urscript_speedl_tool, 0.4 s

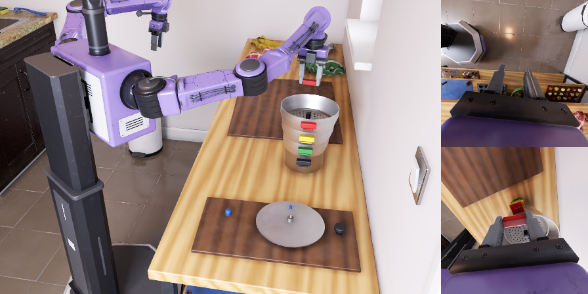R 314 597 1428, 0 100 2, 94 0 -34, 47. L -285 639 1916, -16 98 6, 29 -1 96, 40. Base. Camera 871, 0 52 85, 100 0 0

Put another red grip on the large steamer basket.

speedl(in_tool([0.007, 0.006, 0.018, 0.01, 0.01, -0.13]), a=5) # right
rq_move(154) # right
speedl(in_tool([0.000, 0.000, 0.000, 0.00, 0.00, 0.00]), a=5) # left
rq_move(146) # left
set_base([0.000, 0.000, 0.000])
